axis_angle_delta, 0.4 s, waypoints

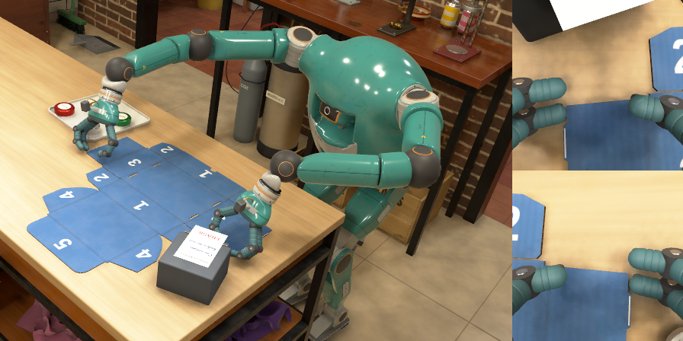R 795 -266 812, 48 25 -84, 25 -96 -14, 46, tips 0 -32 130, 12 31 131, -12 32 130. L 719 217 813, 54 -9 -84, 7 -99 15, 47, tips 0 32 129, 12 -31 131, -12 -32 131. Base. Camera 1459 979 1716, -61 -58 -54, -75 64 15

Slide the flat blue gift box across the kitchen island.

right position: -0.4 1.6 -0.4; rotation: -0.08 0.98 -0.18 3.5; gripper: 4.7; thumb: 0.0 0.0 0.0; index: 0.0 0.0 0.0; middle: 0.0 0.0 0.3
left position: 0.2 0.6 -0.4; rotation: -0.20 0.97 -0.15 3.2; thumb: 0.0 0.0 0.0; index: 0.0 0.0 0.0; middle: 0.0 0.0 0.2
base: 0.0 0.0 0.0
